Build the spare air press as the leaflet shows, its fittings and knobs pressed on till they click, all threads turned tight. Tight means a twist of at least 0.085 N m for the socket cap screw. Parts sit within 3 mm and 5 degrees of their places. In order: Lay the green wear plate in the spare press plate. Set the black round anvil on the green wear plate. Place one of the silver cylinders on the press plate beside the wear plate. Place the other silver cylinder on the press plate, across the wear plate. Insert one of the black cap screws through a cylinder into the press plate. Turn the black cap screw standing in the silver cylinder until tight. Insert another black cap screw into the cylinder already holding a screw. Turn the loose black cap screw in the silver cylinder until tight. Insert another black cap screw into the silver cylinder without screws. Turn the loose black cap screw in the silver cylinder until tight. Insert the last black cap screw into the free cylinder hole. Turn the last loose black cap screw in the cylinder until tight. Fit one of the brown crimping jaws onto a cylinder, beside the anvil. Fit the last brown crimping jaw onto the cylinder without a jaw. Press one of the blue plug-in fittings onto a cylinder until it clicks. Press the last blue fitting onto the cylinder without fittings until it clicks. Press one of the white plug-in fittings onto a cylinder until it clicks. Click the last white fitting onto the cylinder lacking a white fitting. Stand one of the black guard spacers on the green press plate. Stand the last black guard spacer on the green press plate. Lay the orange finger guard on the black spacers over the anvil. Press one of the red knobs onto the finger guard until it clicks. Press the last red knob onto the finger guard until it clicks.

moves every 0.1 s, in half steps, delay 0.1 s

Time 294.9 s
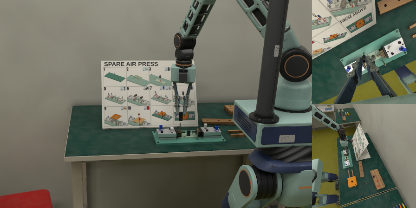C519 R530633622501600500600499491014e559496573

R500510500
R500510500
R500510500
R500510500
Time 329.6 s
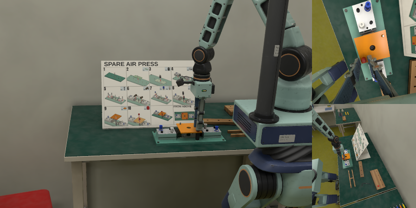C519 R547641606500600500486500599025e575490587

R546472546
R568490569
R578498577
R580500578
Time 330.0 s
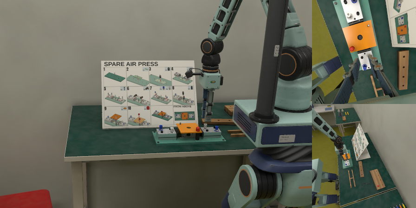C519 R558635618500600500486500599030e584486589

R580500578
R581500580
R579502580
R579502580
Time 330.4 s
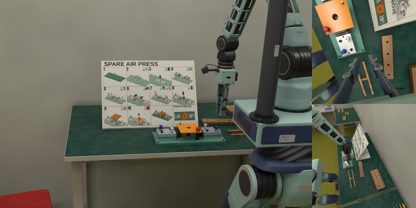C519 R575635635500600499485501599030e595488598

R578500577
R578498577
R578500577
R580500578
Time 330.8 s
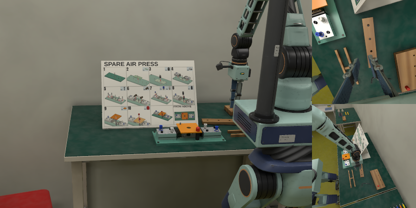C519 R592636652499600499486501599030e605491606

R578500577
R578500577
R577500579e530530532
R578500577e529532534
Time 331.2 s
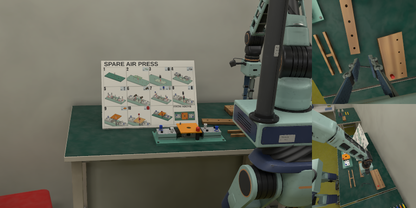C519 R610636669499600499485501599030e615496614

R579500580e535536535
R578502577e538538534
R575502574e539542532
R566506565
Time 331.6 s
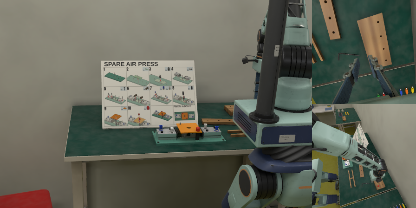C519 R627636686499600499485501599030e623505621

R543518542
R521524522
R506516507
hold
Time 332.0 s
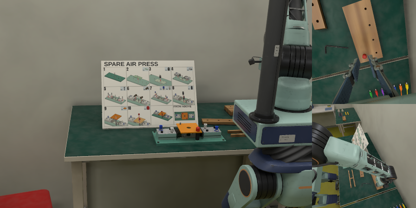C519 R635640695499600499485501599030e629513627

hold
hold
R499520502
R499538502
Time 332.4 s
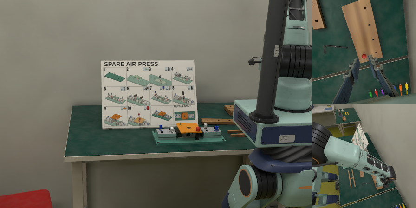C519 R635640695500600500485500599030e629513627

R499544502
R500534500
R498520499
hold
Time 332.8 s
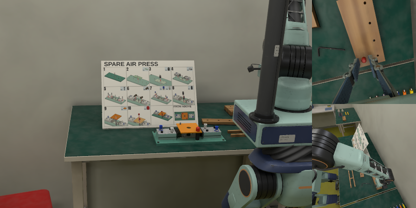C519 R635649695500600500485500599030e629518630

R500500500
R501500498501500498470
hold
R500500500500500500500
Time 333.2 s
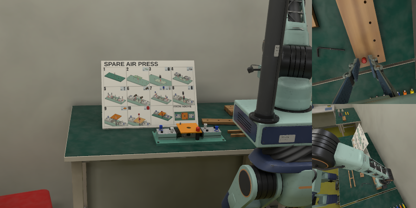C519 R635649695500600500486500599028e629518631

hold
hold
hold
hold
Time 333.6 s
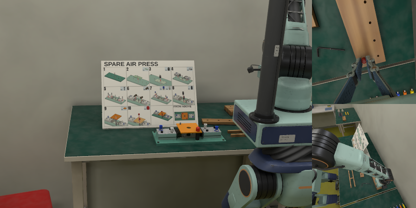C519 R635649695500600500486500599015e629518631

hold
R500478500
R494454498
R477438483
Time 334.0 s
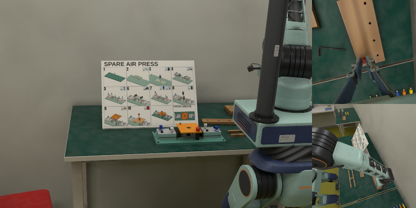C519 R635646695500600500486500599015e629517630

R455438468
R431458453
R417484445
R412498441
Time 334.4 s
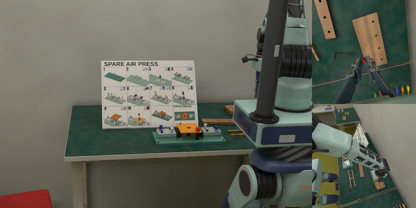C519 R623635687500600501486499599015e624506623

R411500438
R411500438
R410500440
R409498439
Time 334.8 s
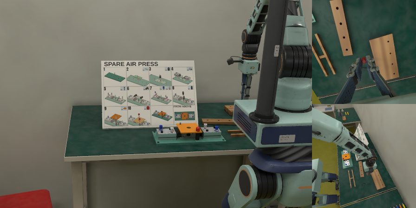C519 R604635673501600500486500599015e614499616

R411498438
R413500439
R410500440
R411498438
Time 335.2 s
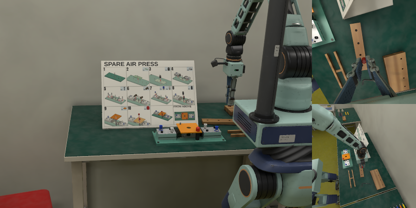C519 R584635660501600500486500599015e603494610

R412498441e447490471
R411500438
R411500438
R411498438
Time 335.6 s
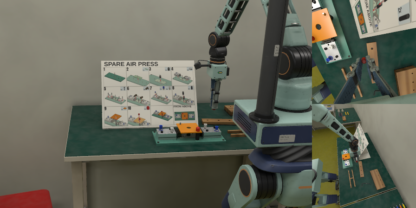C519 R565634646501600500486500599015e592492604

R410498440
R412500441
R413500439
R415498440
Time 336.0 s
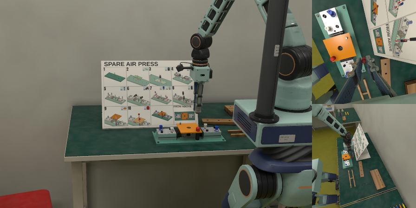C519 R546634633501600500486500599015e582492597

R420500444
R445514461
R471526481
R488520493
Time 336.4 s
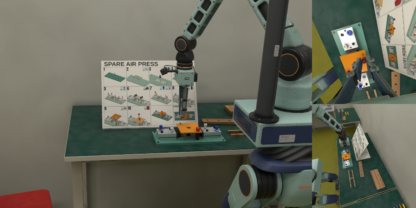C519 R531636622501600500486500599015e573493592

hold
hold
hold
hold
R500502500
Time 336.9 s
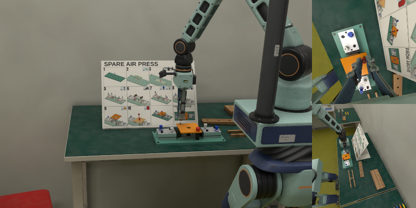C519 R530638622501600500486500599015e571495593

R497506501
R497508501
R500508500
R500510500
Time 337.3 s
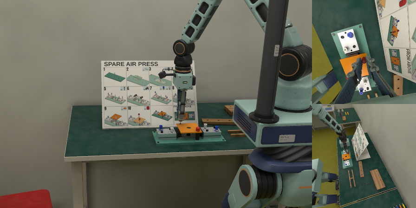C519 R530639622501600500486500599015e570496593

R500510500
R500510500
R500508500
R500508500
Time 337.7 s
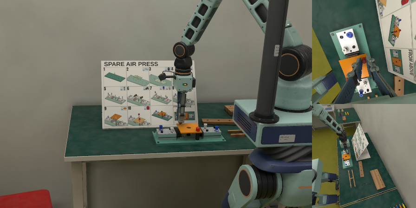C519 R530641622501600500486500599015e569497594

R500508500
R500510500
R500508500
R500500500
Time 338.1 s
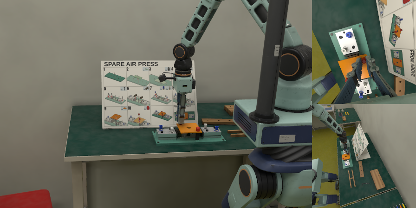C519 R530642622501600500486500599015e568498595

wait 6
R500504500
R500506500
R500508500
R500510500
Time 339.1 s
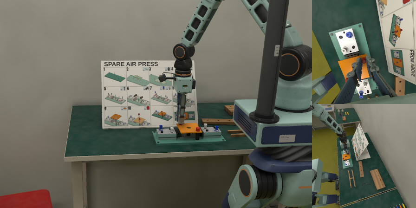C519 R530642622501600500486500599015e568498595

R500512500
R500516500
R500516500
R500518500
R500520500
R500522500
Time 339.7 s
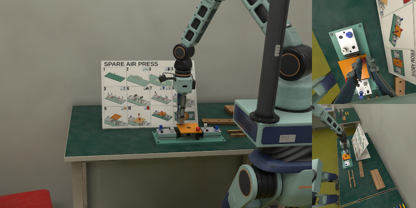C519 R530643622501600500486500599015e568498595

R499502502
hold
hold
hold
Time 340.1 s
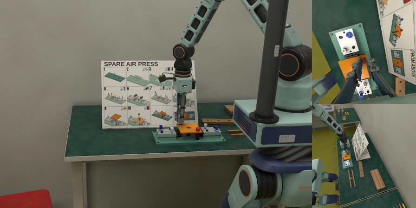C519 R530643622501600500486500599015e568498595

hold
hold
R500502500
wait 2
R500500500
R500498500
hold
R500498500500500500510
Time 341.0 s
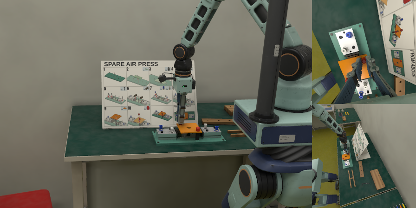C519 R530643622501600500486500599015e568498595

hold
hold
hold
R500498500
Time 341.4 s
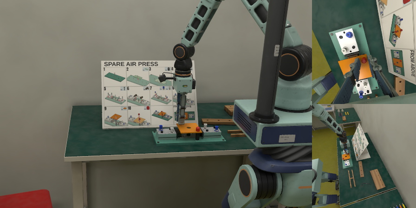C519 R530642622501600500485500599025e569498595

R500482500
R500462500500500500540
R500440500500500500540
R502424501498500499540
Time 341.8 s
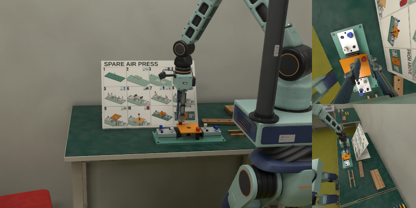C519 R530638622501600500485500599027e571495593

R502416501498500499540
R501420498500500500530
R499438497
R500456500
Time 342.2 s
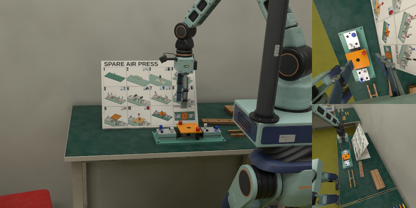C519 R530621622500600500485500599079e580487586

R499480502
hold
R500502500
hold
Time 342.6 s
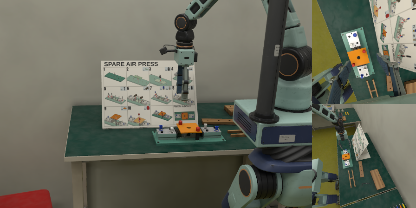C519 R530615622501600500485500599080e583485584

hold
hold
R500500500
hold
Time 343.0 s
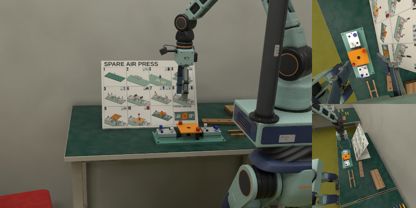C519 R530615622501600500485500599080e583485584

hold
hold
hold
hold
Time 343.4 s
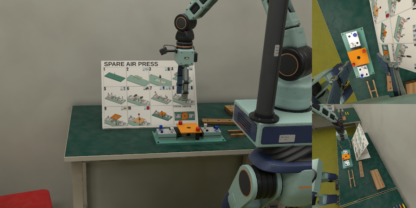C519 R530615622501600500485500599080e583485584

done
